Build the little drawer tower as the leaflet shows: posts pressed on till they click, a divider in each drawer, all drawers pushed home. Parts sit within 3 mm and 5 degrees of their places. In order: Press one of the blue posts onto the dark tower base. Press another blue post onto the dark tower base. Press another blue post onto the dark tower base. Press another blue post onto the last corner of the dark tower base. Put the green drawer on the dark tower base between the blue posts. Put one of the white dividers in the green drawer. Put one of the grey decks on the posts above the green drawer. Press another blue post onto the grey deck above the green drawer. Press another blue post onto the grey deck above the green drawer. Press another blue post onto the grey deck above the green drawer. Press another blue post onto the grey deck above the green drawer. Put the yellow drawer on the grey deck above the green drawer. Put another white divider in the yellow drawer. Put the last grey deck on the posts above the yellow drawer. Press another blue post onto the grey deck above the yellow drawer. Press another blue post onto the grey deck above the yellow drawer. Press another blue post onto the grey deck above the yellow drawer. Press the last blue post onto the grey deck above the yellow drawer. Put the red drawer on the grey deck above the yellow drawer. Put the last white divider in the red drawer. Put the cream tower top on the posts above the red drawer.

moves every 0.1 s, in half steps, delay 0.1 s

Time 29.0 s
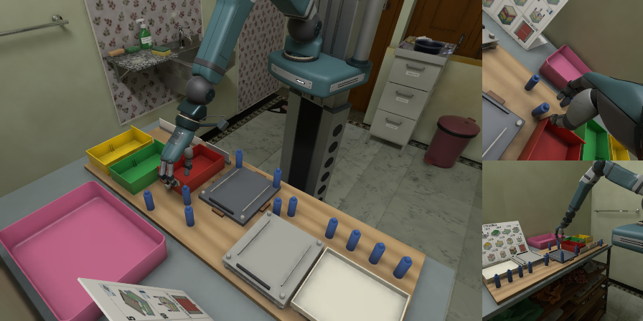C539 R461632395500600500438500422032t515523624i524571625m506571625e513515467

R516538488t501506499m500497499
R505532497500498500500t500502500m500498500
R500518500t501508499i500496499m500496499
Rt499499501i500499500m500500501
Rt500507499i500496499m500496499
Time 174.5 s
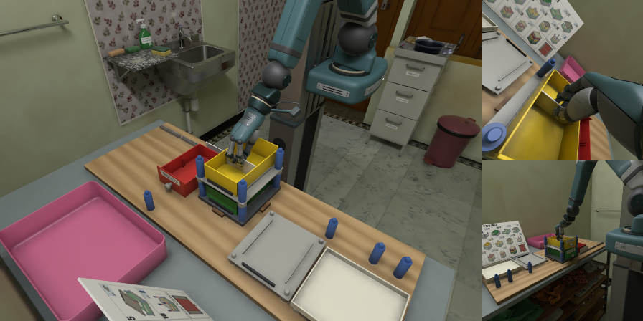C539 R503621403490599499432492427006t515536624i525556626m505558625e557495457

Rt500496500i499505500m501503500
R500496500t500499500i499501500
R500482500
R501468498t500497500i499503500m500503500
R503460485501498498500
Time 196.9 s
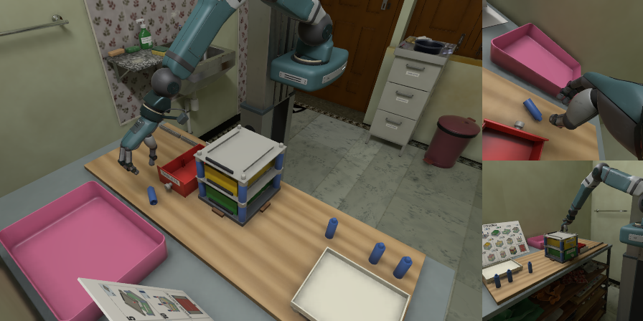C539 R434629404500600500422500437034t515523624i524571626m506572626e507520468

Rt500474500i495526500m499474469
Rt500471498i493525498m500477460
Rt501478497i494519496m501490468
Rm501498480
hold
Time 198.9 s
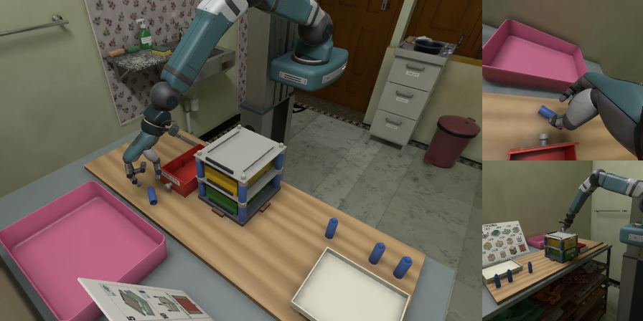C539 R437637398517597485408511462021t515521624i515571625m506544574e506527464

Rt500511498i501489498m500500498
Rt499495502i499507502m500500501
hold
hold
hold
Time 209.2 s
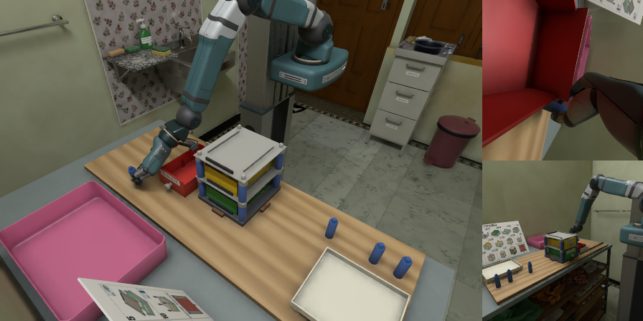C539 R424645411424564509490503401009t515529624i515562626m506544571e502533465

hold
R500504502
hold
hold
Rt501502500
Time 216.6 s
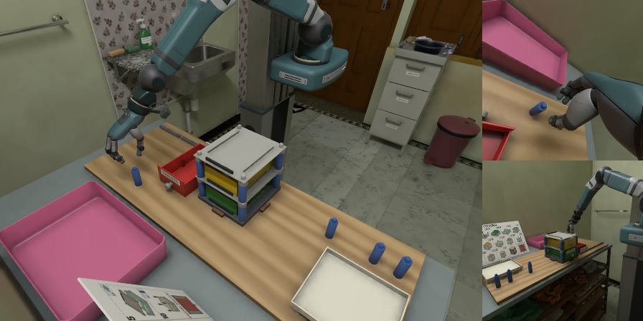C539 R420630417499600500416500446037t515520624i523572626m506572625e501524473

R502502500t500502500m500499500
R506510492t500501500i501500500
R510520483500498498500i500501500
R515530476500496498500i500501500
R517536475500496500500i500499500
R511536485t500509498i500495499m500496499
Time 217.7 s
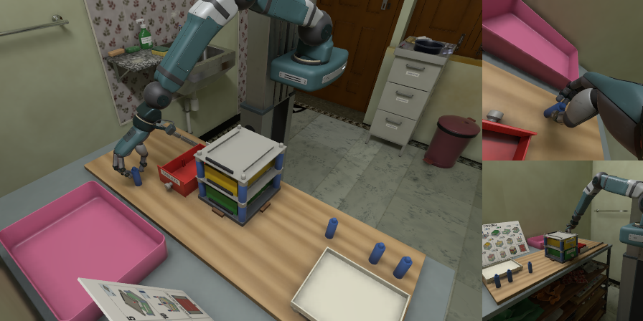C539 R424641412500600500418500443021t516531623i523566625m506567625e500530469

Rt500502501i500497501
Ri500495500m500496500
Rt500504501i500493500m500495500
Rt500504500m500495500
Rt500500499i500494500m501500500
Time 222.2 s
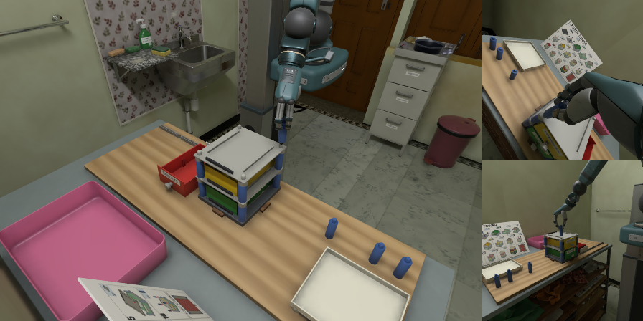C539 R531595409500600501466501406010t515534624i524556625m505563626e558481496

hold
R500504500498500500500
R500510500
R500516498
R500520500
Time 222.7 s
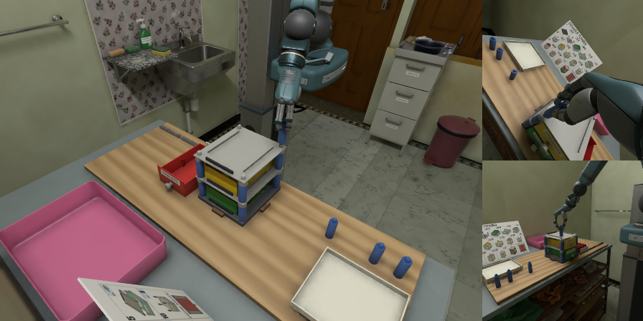C539 R531596408500600500466500406010t515534624i524556625m505563626e558481495

R500520500500498500500
R502518501
R502518500
R500520502500500500500t501524490i498491496m501483492
R500520502t502527489i497490496m500482491
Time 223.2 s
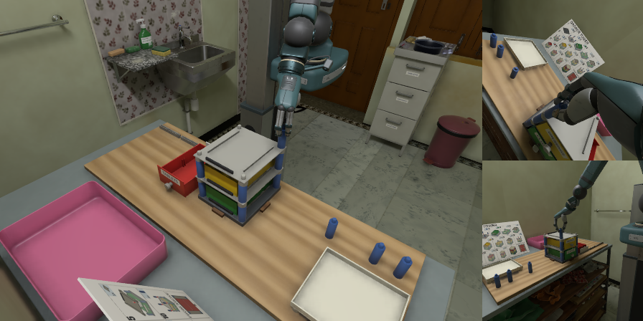C539 R531600408500600500467499406010t515534624i524556625m505563625e557482492

Rt504531486i497487495m500484493
Ri497488495
hold
R500516500t503524490i497491496m500487495
R500508500t500508498i499497499m500495499
R500500500t500499500i500501500m500501500
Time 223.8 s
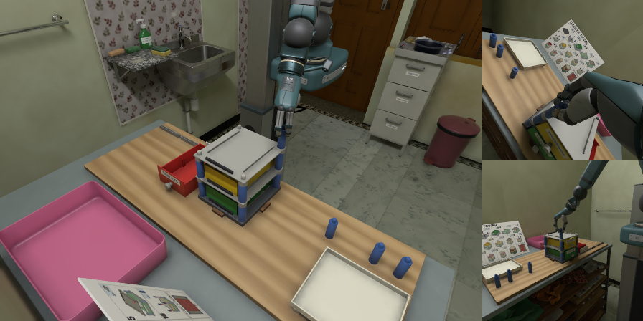C539 R531601408499600499467499406009t515534624i524555624m505562625e557482492

R500500500t500497500i500503500m500503500
R500498500t500496500i500505500m500505500
R500484500t500491500i500514501m500509500
R502468500t500494500i499513501m501507500
R507462494500498500500t500494500m501503500
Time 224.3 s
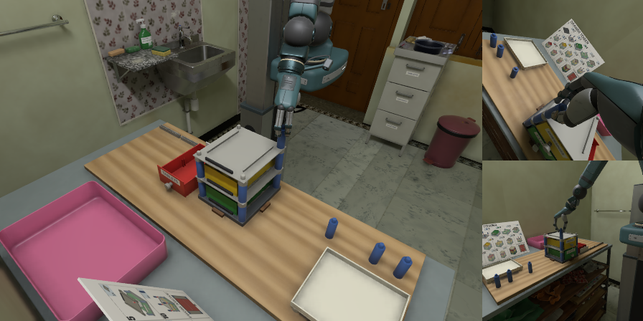C539 R531600408500600500467500406018t515530624i525559625m505567625e557482493

R513468485500496500500
R522490470500492500500
R531514460500490500500
R544534442500486500500
R555546429500484500500
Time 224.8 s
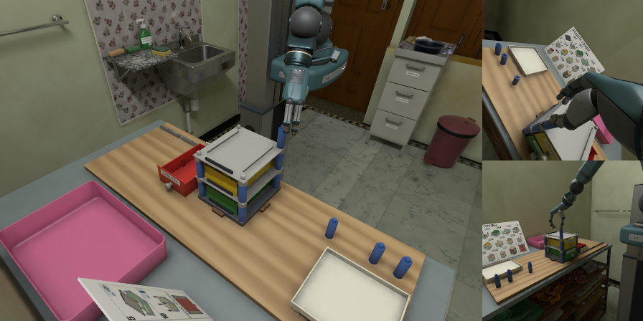C539 R535594403500600500472500404033t515523624i524571625m506571625e558482493

R562550423500482500500
R565550421500482500500
R565552421498484499500
R565552421498486499500
R565552421498486499500
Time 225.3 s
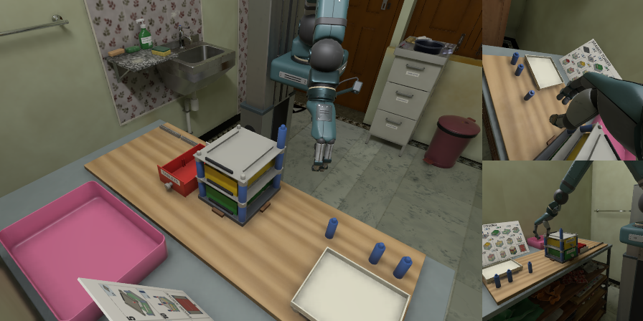C539 R549606385499600501486501401033t515523624i524571625m506571625e559491471

R566552423498486500500
R566552423498486500500
R565552421498488499500
R565550421498490499500
R560548426498490500500
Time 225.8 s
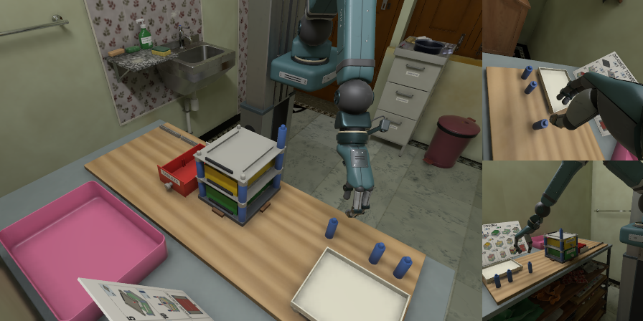C539 R567622361500600500500500400033t515522624i524571625m506571625e564506451

R548538443498492500500
R534526461
R518512481498498499500
R507502494
hold
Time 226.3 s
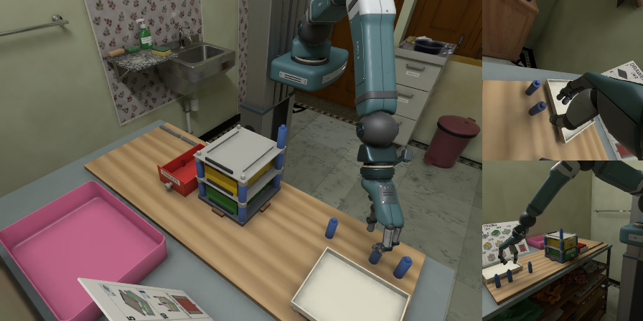C539 R578630348500600500506500400033t515522624i524571625m506571625e569519442

hold
hold
R509510502500498500500
R519520504500496500500
R528530504500496500500
R528536504500496500500t500501500m500499500
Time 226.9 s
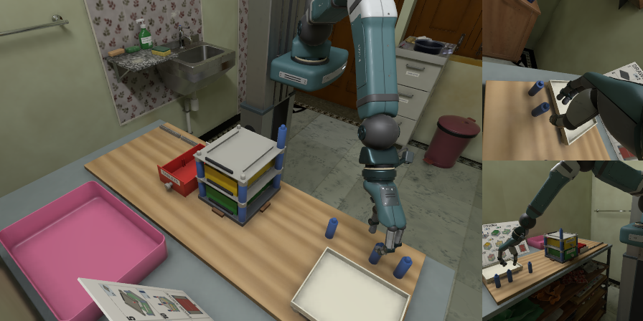C539 R580633348500600500508500400033t515522624i524571625m506571625e570520441

R519538504500496500500t501509499i500496499m500496499
R508530500t500503500i500497500m500497500
R502518500t501511498i500494499m500495499
Rt500499500i500501500m500501500
Rt500497500i500501500m500500501
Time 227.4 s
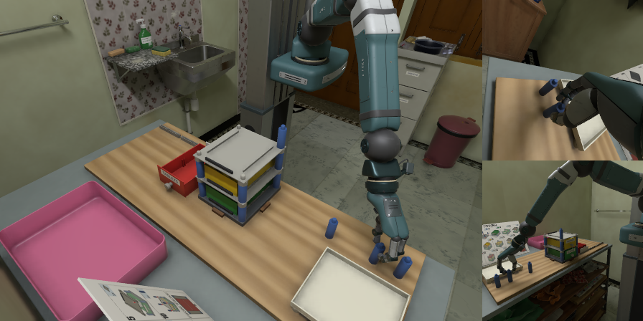C539 R584641348500600500510500400025t515527624i524568625m506568625e572525438

Rt499500501i500497501m500496501
Rt500502501i500497501m500496501
Ri500495500m500494499
Rt500504500i500494499m500494499
Rt500505500i500494500m500494500
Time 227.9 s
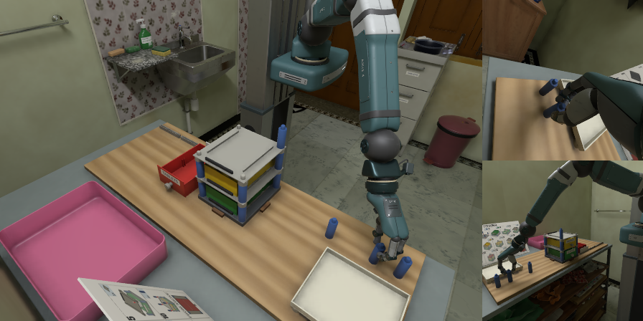C539 R584641348500600500510500400020t515530624i524565626m506564626e572525438

Rt500500499i500495500m501500500
Rt500506498i500498499m500497498
Rt502519494i499494497m500491496
Rt503530489i498489495m499486494
Rt502523492i498491497m499489495
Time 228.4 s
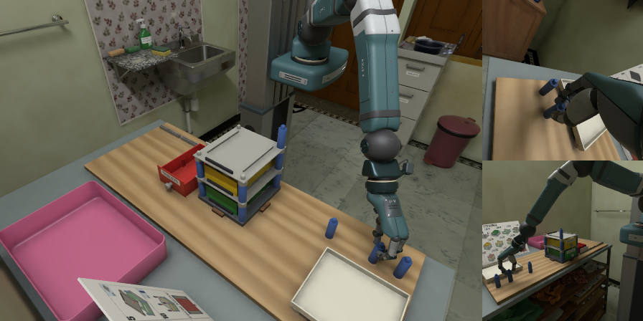C539 R584641348500600500510500400015t515530624i524560625m506562625e572525438

Rt502522492i498490497m499488495
Ri498489496m499487494
Rt502523491
hold
hold
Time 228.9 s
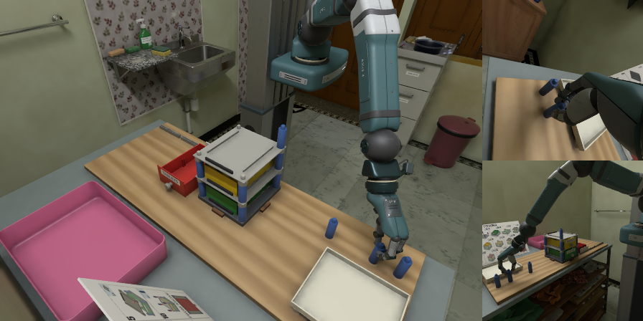C539 R584641348500600500510500400013t515533624i524560625m506561625e572525438

R497482503i497489496
R492462508500502500500
R477448524500504500500
R462442540500506500500
R449438551500508500500t503525490i498488495m500486493
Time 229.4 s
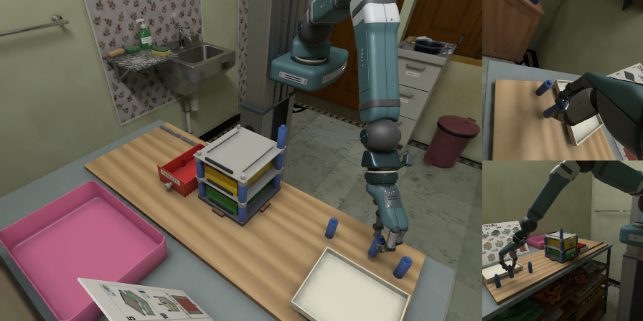C539 R582634351500600500508500400013t515533624i524560625m506561625e570519442

R440436560502510500500t503528489i498486495m500485493
R437434562502512500500t503530487i498485494m500484492
R435434563502512500500m499484492
R433436565502512500500
R433436565500512500500i496487495
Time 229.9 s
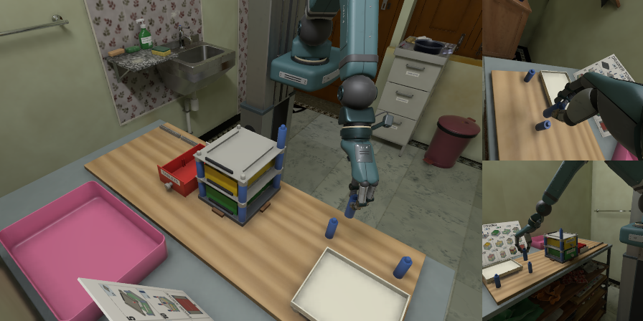C539 R566617366500600499498499400012t515533624i525559625m507561625e564501457

R433434563500514500500
R433434563502514500500
R433434563502514501500
R433436563502516501500
R433436563502518500500
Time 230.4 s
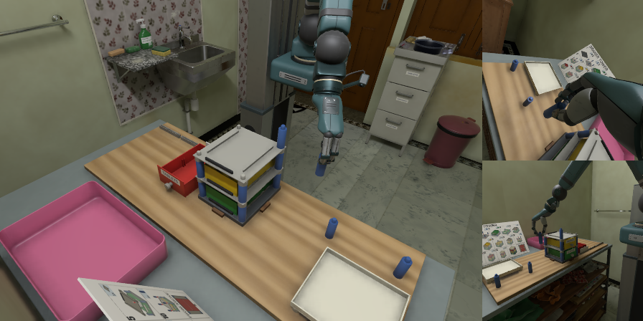C539 R549599384500600499485499401012t515533624i523560625m506561625e559487478

R433434563502518500500
R433436563502518501500
R434444561502518501500
R434464561502518501500
R432486561502520501500
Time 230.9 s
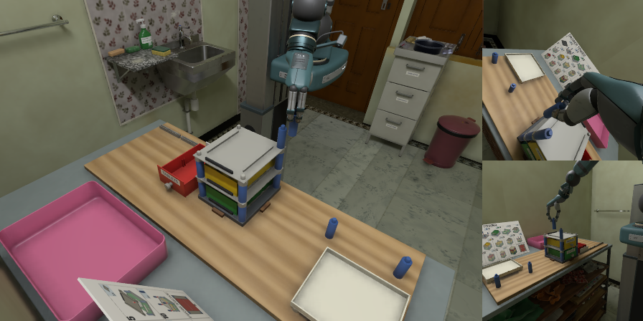C539 R533582401500600499469499405012t515533624i523560625m506561625e560480499

R429510566500522500500
R425528572500524500500
R421536574502526501500
R421538574502526501500
R428536567500524502500
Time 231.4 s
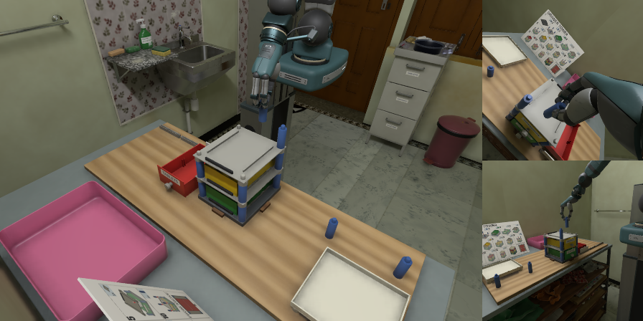C539 R517584417500600499452499412012t515533624i523560625m506561625e560479507

R440532558500520502500
R458532539502514501500
R475532523
R486522512500504502500
R495506503500502500500
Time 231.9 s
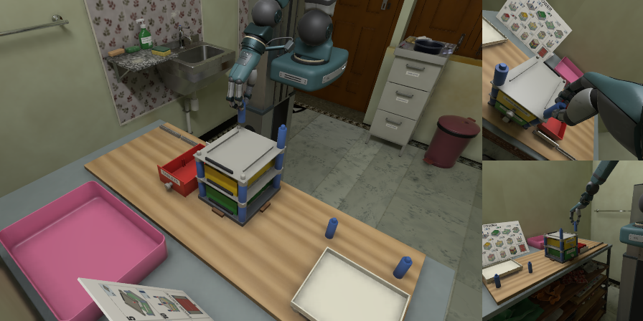C539 R503594430500600500437500422012t515533624i523560625m506561625e557480504

R499500502
hold
hold
hold
hold
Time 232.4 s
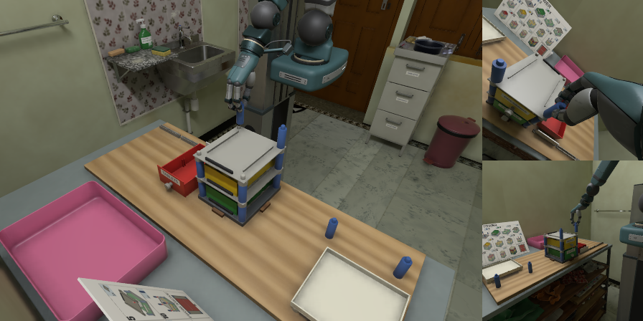C539 R502595431500600500437500423012t515533624i523560625m506561625e556480504

hold
hold
R498500500
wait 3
R500504498
R497510497
R497516497
R498518499
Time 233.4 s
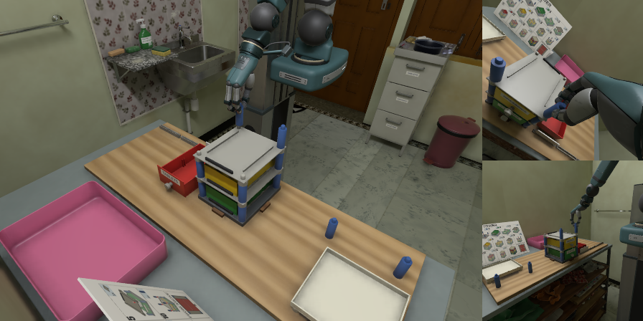C539 R501597431500600500437500423012t515533624i523560625m506561625e555480503

R500520502
R503520503
R500516502
R500520502
hold
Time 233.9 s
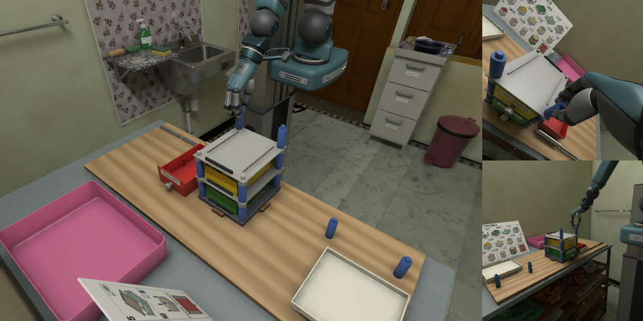C539 R501600431500600500437499423012t515533624i523560625m506561625e553481500

R502518500
R502518500
hold
R502516500t503524491i499490496m500488495
R502508500t501508498i500496499m500496499
R502502500t500499500i500501500m500501500
R502502500t500497500i499503500m500503500
R502498500t500495500i500505500m500505500
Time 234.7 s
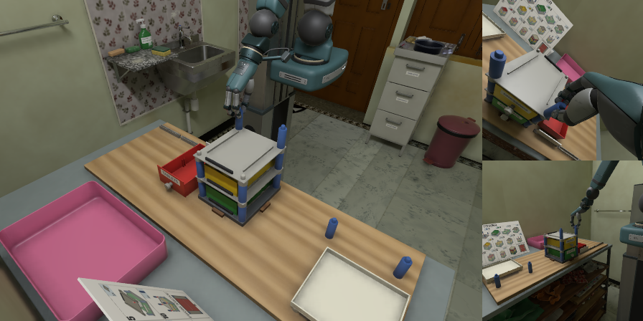C539 R501600431500600500437500423014t515531624i524560625m506562625e553481500

R500484500t500492500i500509500m500509500
R501466498i500508500
R508456492500496500500m500504500
R518458481500492500500
R530474462500488500500
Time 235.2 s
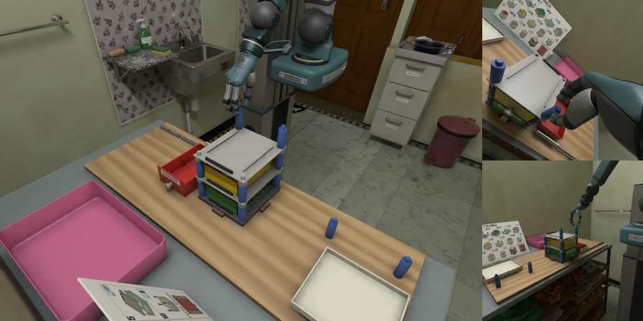C539 R502594430500600500438500422032t515523624i523570625m506571625e557480504

R543490447500482500500
R557500431500478500500
R569500418500474500500
R574502414500474498500
R576506414500476498500
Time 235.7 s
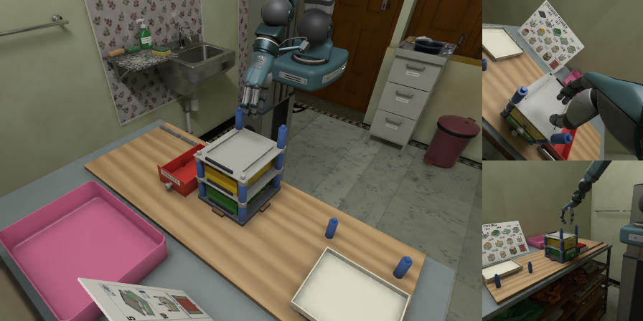C539 R514591415499600501452500412033t515523624i523571625m506571625e557480500

R575518416498478499500
R573534419498478500500
R568552424498480500500
R561566430498484499500
R558574435500486498500
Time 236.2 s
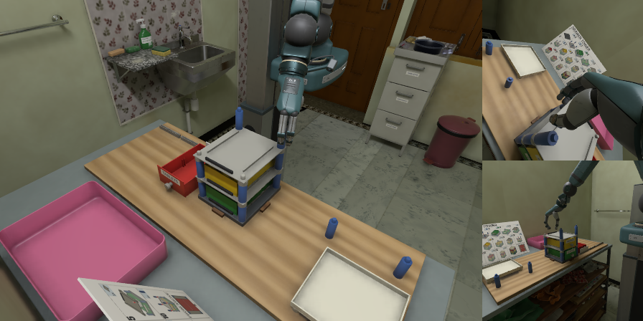C539 R532598394499600501472500404033t515523624i523571625m506571625e555485484

R557576439500486498500
R555576439498486500500
R555576439498488500500
R555576439498488499500
R552572442498490499500
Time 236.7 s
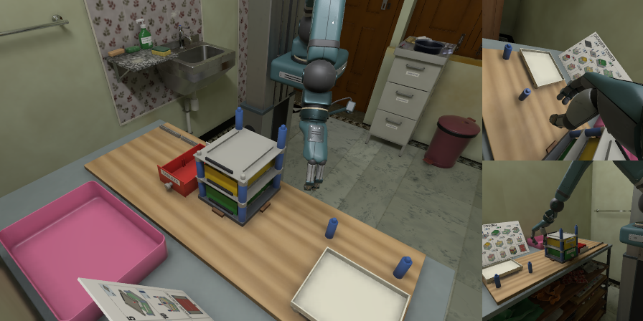C539 R546618377500600501485501401033t515523624i523571625m506571625e556498461

R541556455498492500500
R526538471498494500500
R515518486
R507506494
hold
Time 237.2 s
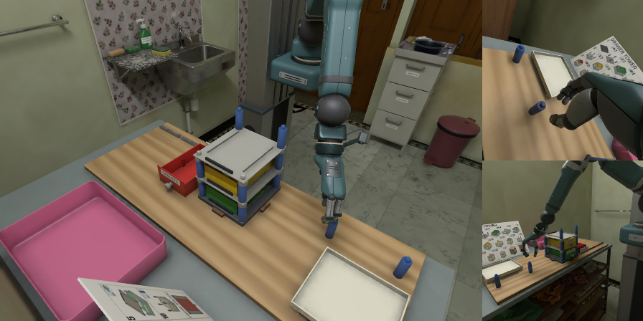C539 R555631367500600500492500400033t515523624i523571625m506571625e559509450

R500500500
hold
hold
R510508500500498500500
R521520501500496500500
R527532502500496500500
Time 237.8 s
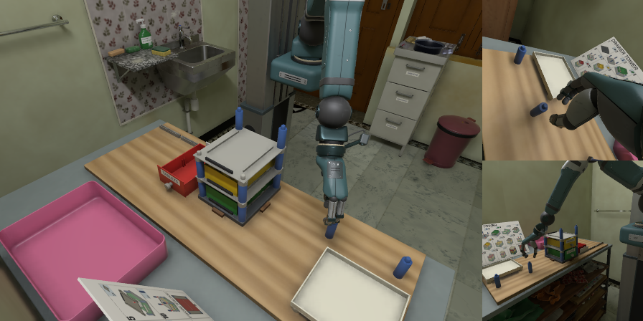C539 R557632366500600500492500400033t515523624i523571625m506571625e559509449

R529538501500494500500t500503500i500497500m500497500
R518536500t501508499i500498500m500497499
R506530501t500503500i500498500m500497500
R502516500t501510498i500497499m500496499
Rt500499500i500501500m500501500
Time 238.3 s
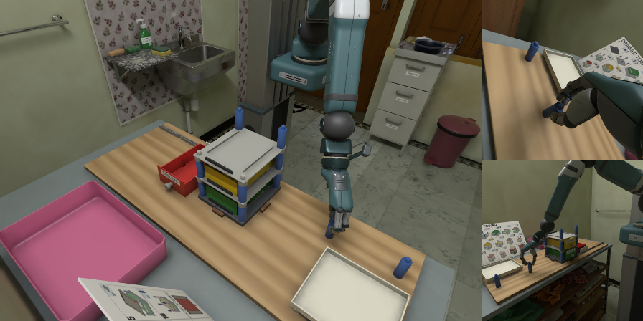C539 R561641366500600500495500400025t516528624i523568625m506568625e561515445

Rt500508498i500497499m500497499
R500500500t499500501i500498501m500497501
Rm500497501
Rt500495501i500498501m500502501
Ri500496500
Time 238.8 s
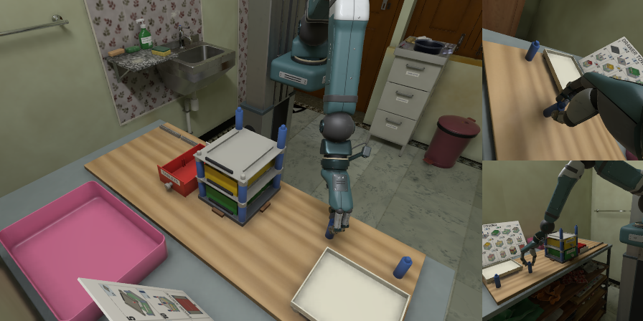C539 R561641366500600500495500400019t515531624i523566625m506565625e561515444

Ri500495500
Ri500495500
Ri500495500
Ri500495500
Ri500499500m500499500
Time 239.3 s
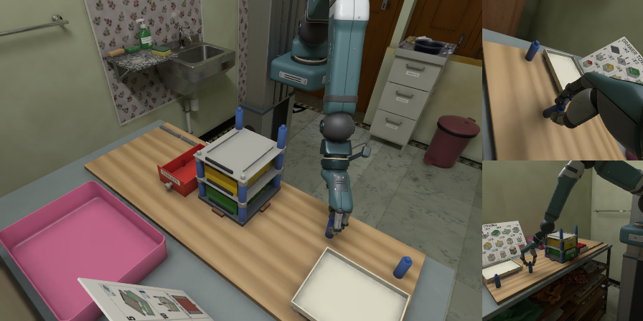C539 R561641366500600500495500400021t515527624i524559626m506568625e561515444

Rt501510498i499496498m500495498
Rt501516496i499494497m500493497
Rm500494498
Ri499491497m500496499
Rt502514496i498489496m500495498
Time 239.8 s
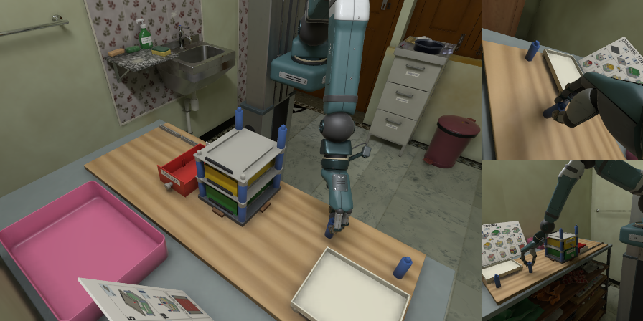C539 R561641366500600500495500400014t515532623i524559625m506563623e561515444

Rt503517495i497488496m500493498
Rt503519494i497488496
Rt503520493i497487495m499492497
R500496500i498486495
R498482500
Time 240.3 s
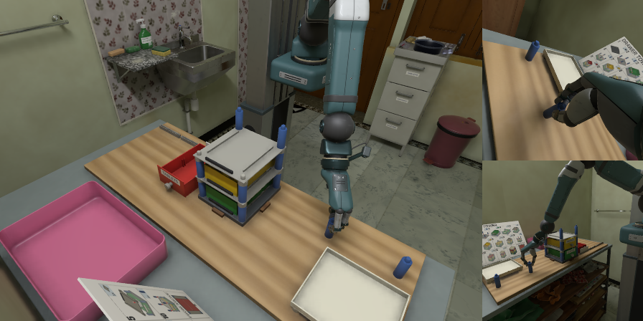C539 R561641366500600500495500400013t515532624i524559625m506562624e561515444

R491466504500502500500
R472450513500506500500
R453438517500510500500
R438434523500512500500
R428432527500514500500t504523491i496486494m500491496
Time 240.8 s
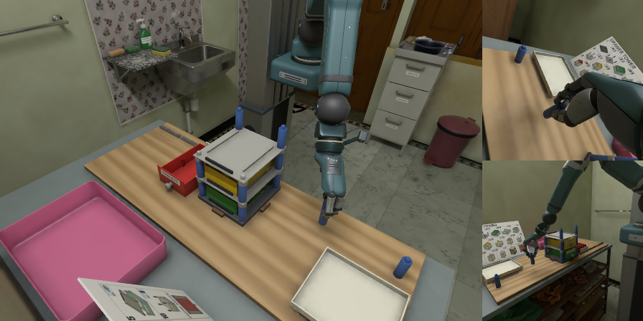C539 R554629369500600500490500400012t515532624i525558625m506562624e559508450

R425432528502516500500t504525490i496484494m500489496
R423430529502516500500t505528488i496483493m500488495
R421430529500516500500
R421432529500516500500
R421432529500516500500
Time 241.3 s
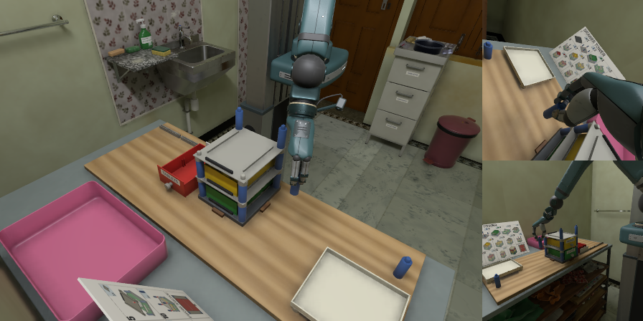C539 R534610377500600499475499403012t515533623i524558626m506562624e553496465

R422434527502516500500
R428448525502514500500
R432464525500514502500
R421476529500516500500t504525490i496484493m499489495
R406484535500520500500t504519494i497487495m499492497
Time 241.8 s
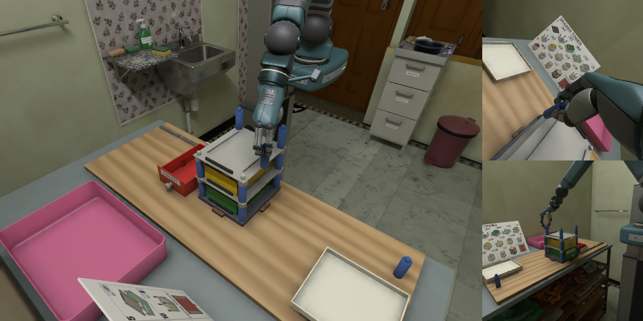C539 R517597383500600500463500407012t515533623i524558626m506562624e549489476

R398488539500522500500t504520493i497486494m500491496
R396490539500520500500
R396492539500520502500t504524491i497485494m500491496
R400492538500520502500t504528489i496483493m499490495
R415494533500516500500t504529488m499489495
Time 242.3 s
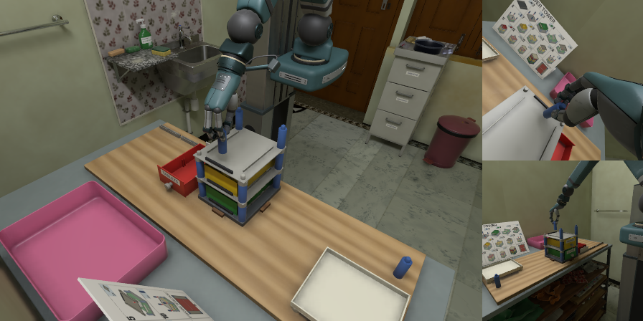C539 R491593393500600500446500416012t516532624i525557625m507561624e542489479

R434500526500512500500
R459510518500508500500t504525490i496484493m500490496
R478518509t503519493i497487494m500493497
R489516505
R495506503500500502500
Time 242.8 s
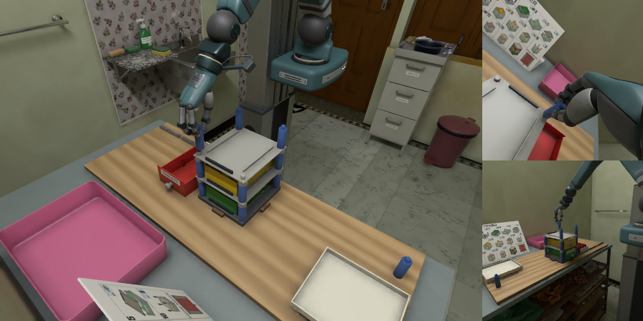C539 R476595398500600500437500422012t516532624i524558625m506561624e537491479

R499500502
hold
hold
R500504498
R500508498
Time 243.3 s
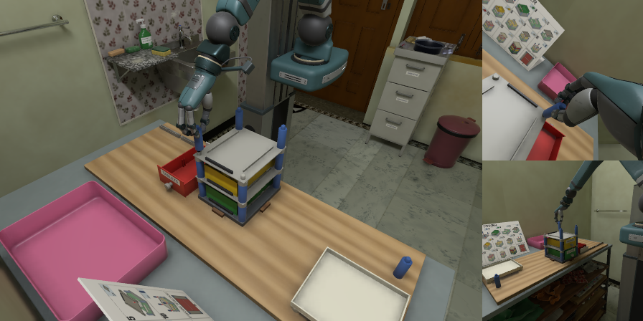C539 R476595398500600500437500422012t516532624i524558625m506561624e536492479

R500514500
R500520500
R500520500
R502518501
R502518501
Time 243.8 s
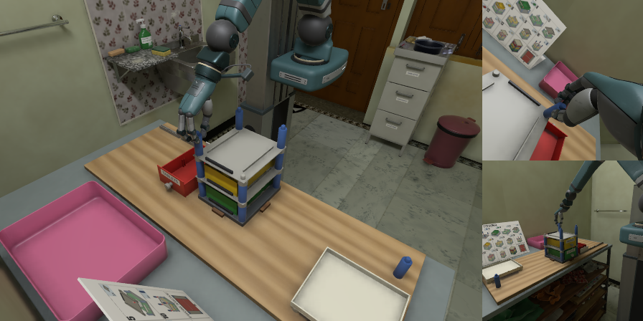C539 R475599398500600500437500422012t516532624i524558625m506561624e535493477

R502518501t502521493i497486495m500492497
R502518500501500498500t502524491i497485494m500491496
Rt503527489i496483493m500490495
Rt503528488m500489495
hold
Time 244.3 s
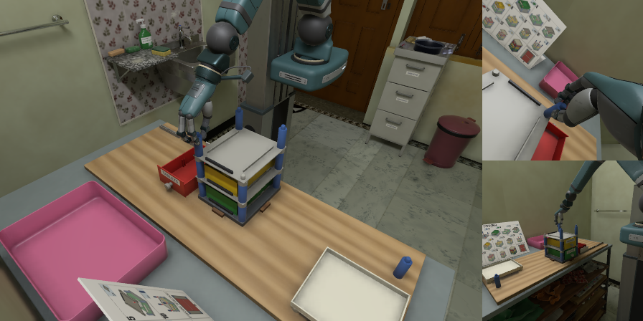C539 R475600398500600499437499422012t516532624i524558625m506561623e534494477

Rt503522492i498486495m499491497
R502508501t501507498i500495499m500497499
R502500501t500499500i500501500m500501500
R502500501t500496500i500503500m500503500
R502498501t500495500i500505500m500505500
R500484502500500500500t500493500i500511499m500509501
